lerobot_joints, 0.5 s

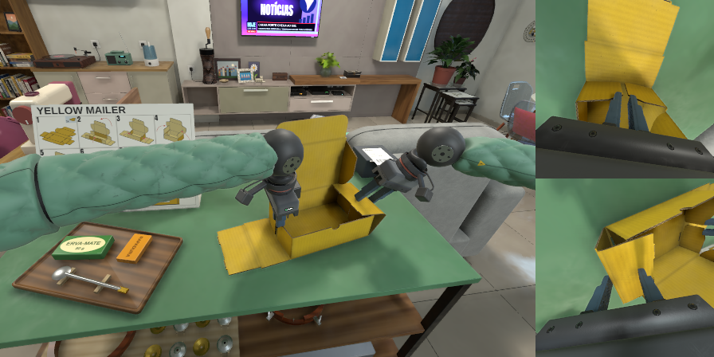R joints 107 41 -95 106 -73 60 -131, 771 -25 81, 18 50 -85, -31 85 43, 46. L joints 125 51 -113 117 104 -78 -11, 696 215 70, 18 -5 -98, 94 31 15, 13. Torso joints 456. Camera 248 258 498, 82 -2 -57, -1 -100 3
{"right_j1.pos": 107.2, "right_j2.pos": 40.6, "right_j3.pos": -94.9, "right_j4.pos": 106.2, "right_j5.pos": -73.1, "right_j6.pos": 60.4, "right_j7.pos": -130.9, "right_grip.pos": 42, "left_j1.pos": 125.1, "left_j2.pos": 51.3, "left_j3.pos": -112.8, "left_j4.pos": 117.1, "left_j5.pos": 103.5, "left_j6.pos": -77.9, "left_j7.pos": -10.8, "left_grip.pos": 12, "t1.pos": 455.6}

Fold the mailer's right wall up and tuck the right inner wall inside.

{"right_j1.pos": 115.3, "right_j2.pos": 32.4, "right_j3.pos": -102.5, "right_j4.pos": 110.0, "right_j5.pos": -89.7, "right_j6.pos": 67.8, "right_j7.pos": -120.0, "right_grip.pos": 42, "left_j1.pos": 123.2, "left_j2.pos": 51.1, "left_j3.pos": -113.0, "left_j4.pos": 115.6, "left_j5.pos": 106.0, "left_j6.pos": -77.7, "left_j7.pos": -12.4, "left_grip.pos": 13, "t1.pos": 455.2}
